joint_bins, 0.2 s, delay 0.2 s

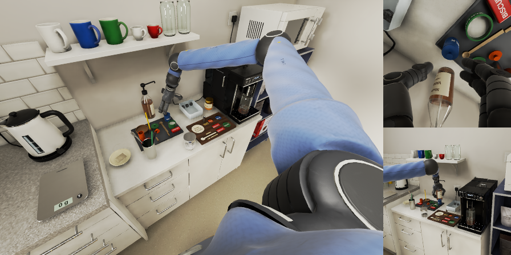R joints 98 51 -111 90 -54 -1 -1, 924 -384 120, 34 14 -93, -63 77 -11, 58, tips 0 -41 176, 15 39 178, -15 39 178. Torso joints 723. Base. Head -34 44. Camera 125 -55 743, 59 -41 -69, -57 -82 0

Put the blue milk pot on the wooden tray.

124 130 131 129 131 125 141 97 128 128 128 128 128 128 128 128 128 128 128 128 128 128 128
